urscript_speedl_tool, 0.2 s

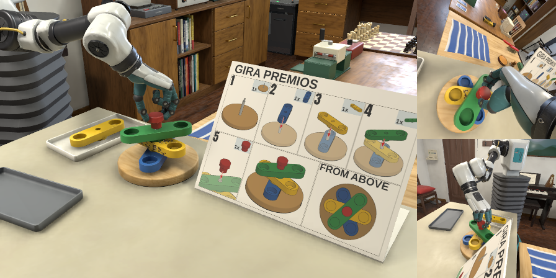R -127 405 947, 0 100 -1, 90 1 44, 29, tips 16 24 125, 24 68 125, 6 68 125, -10 43 56, -22 42 51. Base. Camera 544, 0 44 90, 100 0 0

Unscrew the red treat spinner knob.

speedl(in_tool([0.000, 0.000, 0.000, 0.02, 0.02, 0.07]), a=5)
rq_move(217)
set_thumb([-0.006, -0.046, 0.021])
set_index([-0.001, 0.025, 0.010])
set_middle([0.000, 0.023, 0.011])
set_ring([0.000, 0.000, 0.000])
set_little([0.000, 0.000, 0.000])
set_base([0.000, 0.000, 0.00])
